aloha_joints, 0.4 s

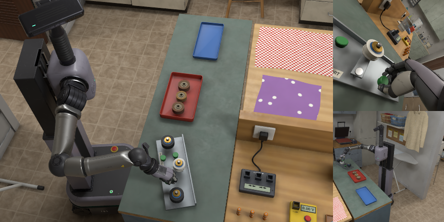R joints 134 103 50 106 -111 -60 23, 445 -444 955, 1 0 -100, 97 -23 1, 18, tips 13 23 104, 21 53 105, 6 53 105, -8 35 48. Torso joints 777. Base. Camera 528 -1163 2381, -5 60 -80, 100 -1 -7
[2.333, 1.790, 0.869, 1.855, -1.946, -1.048, 0.399, 0.22, 0.013, 0.023, 0.104, 0.021, 0.053, 0.105, 0.006, 0.053, 0.105, -0.008, 0.035, 0.048, 0.777, 0.000, 0.000, 0.000]

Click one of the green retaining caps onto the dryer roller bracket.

[2.381, 1.620, 0.924, 1.587, -1.784, -1.112, 0.290, 0.04, 0.014, 0.039, 0.099, 0.018, 0.044, 0.102, 0.005, 0.046, 0.102, -0.008, 0.035, 0.048, 0.777, 0.000, 0.000, 0.000]
